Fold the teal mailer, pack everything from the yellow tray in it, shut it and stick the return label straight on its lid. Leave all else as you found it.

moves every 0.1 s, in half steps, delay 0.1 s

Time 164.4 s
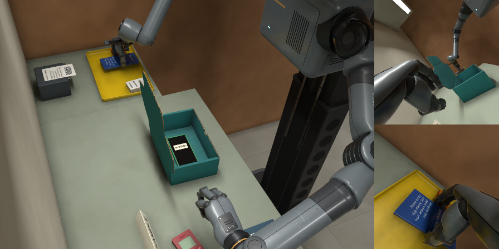C545 R442738580500600500460500592069t516504623i527590624m506590624r486542556e511634598 L523710382467571563534571438030t517476624i526430625m506430625r487460567e608660385

R500488500
hold
hold
R508482485500492500500
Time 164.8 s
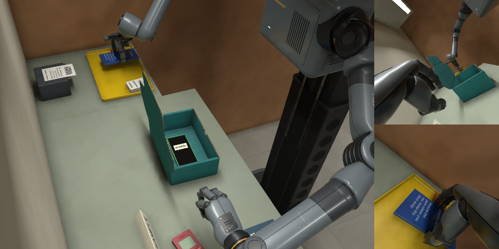C545 R441734580500600500460500592069t516504623i527590624m506590624r486542556e512632599 L523710382467571563534571438030t517476624i526430625m506430625r487460567e608660385

R516466469500484500500
R522470454500478500500
R529484443500472498500
R530494440500470498500
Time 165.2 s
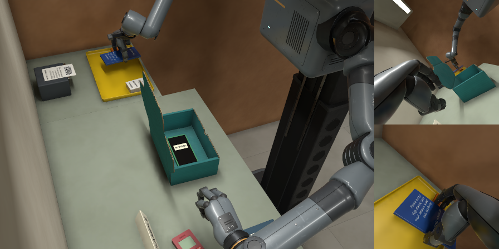C545 R444729574500600500451500587069t516504623i527590624m506590624r486542556e514629601 L523710382467571563534571438030t517476624i526430625m506430625r487460567e608660385

R527498441500470500500
R530498440498470500500
R532494440498470500500
R530494440500470500500
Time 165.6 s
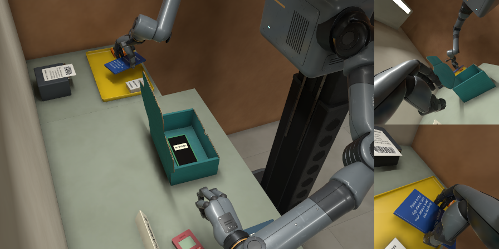C545 R451728561500600500432500573069t516504623i527589624m506590624r486542556e515629602 L522710382467571563534571438030t517476624i526430625m506430625r487460567e608660385

R530496440500470500500e493498496
R529496441500468500500
R529494441500470500500
R532496440498470500500
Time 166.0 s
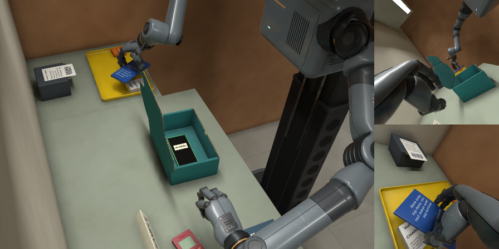C545 R457727548500600500417500555069t516504623i527589624m506590624r486542556e514629601 L523710382467571563534571438030t517476624i526430625m506430625r487460567e608660384

R532496440498468500500
R535492445500466500500
R538490450500466500500
R540490457500464498500
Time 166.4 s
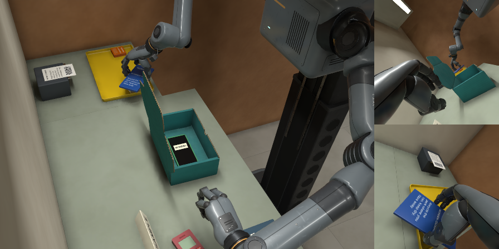C545 R465726535500600500406500534069t516504623i527589624m506590624r486542556e513630600 L523710382467571563534571438030t517476624i526430625m506430625r487460567e608660384

R543488461500462498500e503486505
R543484470498462500500
R544482474498462500500
R545482476500464500500
